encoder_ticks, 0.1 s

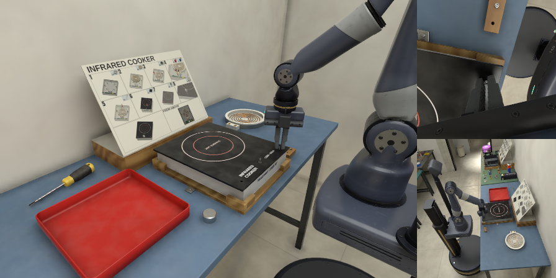R joints -8 11 121 0 49 -110, 326 40 79, -1 0 -100, -88 -48 1, 8. Torso joints 461. Base. Camera 43 746 466, 56 -69 -45, -78 -63 0
1953,2171,3421,2049,2605,794,8,461,0,0,2048

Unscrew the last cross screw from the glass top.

1956,2173,3419,2051,2607,448,0,461,0,0,2048
